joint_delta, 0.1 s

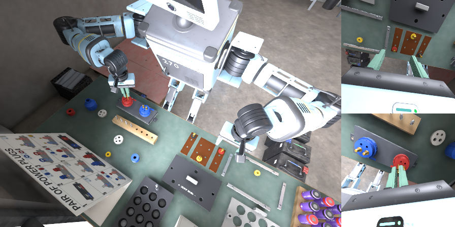R joints 120 48 -92 136 93 -89 51, 344 -171 106, 0 0 -100, 60 -80 0, 6. L joints 124 78 -84 126 -79 100 -130, 377 360 174, -1 -1 -100, 1 -100 1, 68. Torso joints 419. Base. Camera 686 270 754, -47 -25 -85, -51 86 3

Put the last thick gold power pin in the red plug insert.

R494500496500491503500494 B500500500
